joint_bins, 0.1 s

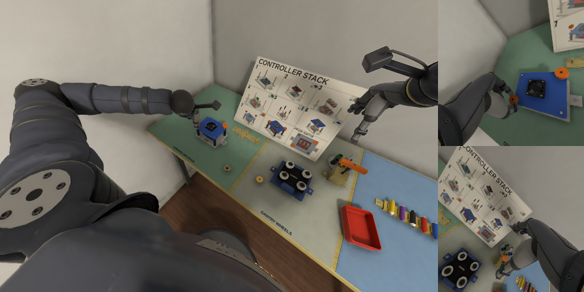R joints 84 42 -58 115 -118 103 -118, 524 -158 1093, 0 0 -100, 100 0 0, 96, tips 15 -12 123, 21 106 124, 4 106 125, -13 107 122, -28 104 102. L joints 86 71 -98 126 43 -79 91, 485 331 902, 1 1 -100, -88 -48 -2, 8, tips 15 -31 125, 15 -65 125, 6 -44 64, -10 -42 58, -22 -41 53. Torso joints 660. Head 27 53. Camera 115 33 1362, 53 27 -80, 45 -89 0

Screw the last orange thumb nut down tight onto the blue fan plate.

128 128 128 128 128 128 128 255 128 128 128 128 128 128 128 128 128 128 128 128 128 128 128 128 132 128 129 128 137 117 0 128 128 128 128 128 128 128 128 128 128 128 128 128 128 128 128 128 128
